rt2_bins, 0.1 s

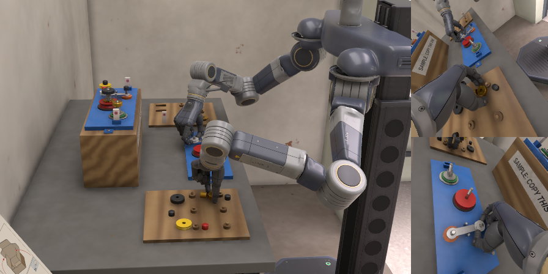R 480 -65 5, -13 1 -99, 64 77 -8, 13, tips 17 28 106, 18 65 108, 6 45 62, -10 42 56, -22 42 51. L 454 286 16, 0 0 -100, -8 100 0, 37, tips 15 -21 124, 24 -73 126, 7 -73 125, -10 -40 66, -21 -39 59. Base. Camera 587 1461 693, -9 -91 -40, -100 9 2

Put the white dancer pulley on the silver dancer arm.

0 128 128 128 128 128 128 255 128 127 129 128 129 129 128 128 128 128 128 128 128 128 128 128 128 128 128 128 128 165 128 126 128 128 130 128 128 130 128 128 128 128 128 128 128 128 128 128
